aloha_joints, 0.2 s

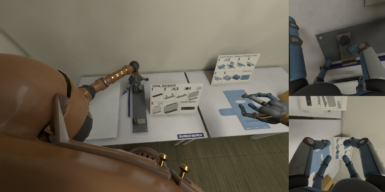R joints 98 53 -88 121 70 -56 30, 664 -400 353, 71 41 -57, 71 -41 58, 65, tips 0 -42 179, 42 0 178, 0 42 179, -42 0 179. L joints 63 48 -89 85 49 -88 84, 660 394 41, -1 -1 -100, -47 -88 1, 58, tips 0 38 178, 144 0 159, 0 -39 179, -145 0 159. Torso joints 541. Base. Head 26 57. Camera 95 30 921, 48 23 -84, 44 -90 0
[1.103, 0.841, -1.547, 1.477, 0.851, -1.528, 1.465, 0.30, 0.000, 0.038, 0.178, 0.144, 0.000, 0.159, 0.000, -0.039, 0.179, -0.145, 0.000, 0.159, 1.706, 0.920, -1.542, 2.118, 1.224, -0.975, 0.531, 0.33, 0.000, -0.042, 0.179, 0.042, 0.000, 0.178, 0.000, 0.042, 0.179, -0.042, 0.000, 0.179, 0.541, 0.000, 0.000, 0.000, 0.451, 1.002]

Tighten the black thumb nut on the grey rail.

[1.049, 0.851, -1.513, 1.424, 0.857, -1.515, 1.470, 0.28, 0.000, 0.034, 0.177, 0.147, 0.000, 0.156, 0.000, -0.040, 0.179, -0.146, 0.000, 0.158, 1.706, 0.920, -1.542, 2.118, 1.225, -0.974, 0.530, 0.33, 0.000, -0.042, 0.179, 0.042, 0.000, 0.178, 0.000, 0.042, 0.179, -0.042, 0.000, 0.179, 0.541, 0.000, 0.000, -0.001, 0.450, 1.002]
